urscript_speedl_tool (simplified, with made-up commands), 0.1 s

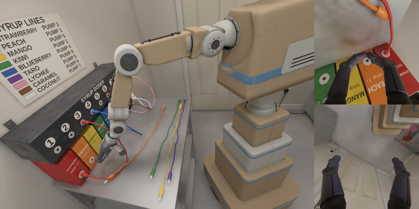R 696 324 954, 0 100 0, -97 0 -25, 126, tips 0 -74 146, 0 74 147. L -399 554 413, -63 76 -11, -27 -36 -89, 0, tips 0 7 146, 0 -7 146. Base. Camera 609, -13 57 81, 98 22 0

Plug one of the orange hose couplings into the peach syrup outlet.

right: speedl(in_tool([0.000, 0.000, 0.000, 0.00, 0.00, 0.00]), a=5)
right: rq_move(0)
right: set_thumb([0.000, 0.000, 0.000])
right: set_index([0.000, 0.000, 0.000])
left: speedl(in_tool([0.018, 0.010, -0.013, -0.03, 0.13, -0.25]), a=5)
left: rq_move(255)
left: set_thumb([0.000, 0.052, 0.033])
left: set_index([0.000, -0.052, 0.037])
set_base([0.000, 0.000, 0.00])
